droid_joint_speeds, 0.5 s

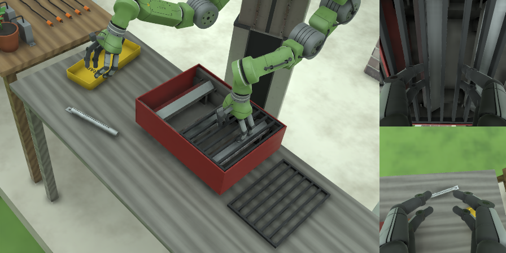R joints 36 -30 65 81 147 105 -132, 448 -469 231, 39 -29 -87, -47 -88 8, 41, tips 18 -29 147, 18 28 146, -18 29 146, -18 -28 146. L joints -25 -25 75 52 135 127 -134, 429 32 152, -1 0 -100, -41 -91 0, 67, tips 18 42 146, 18 -41 146, -18 -41 146, -18 42 146. Torso joints 807. Base. Camera 1490 209 1263, -66 -20 -73, -37 92 8

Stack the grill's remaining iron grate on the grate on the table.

[0.00, 0.00, 0.00, 0.00, 0.00, 0.00, 0.00, 0.67, 0.000, 0.000, 0.000, 0.000, 0.000, 0.000, 0.000, 0.000, 0.000, 0.000, 0.000, 0.000, 0.18, -0.07, 0.35, -0.10, -0.20, 0.30, -0.39, 0.59, 0.000, 0.000, 0.000, 0.000, 0.000, 0.000, 0.000, 0.000, 0.000, 0.000, 0.000, 0.000, 0.000, 0.000, 0.000, 0.000]
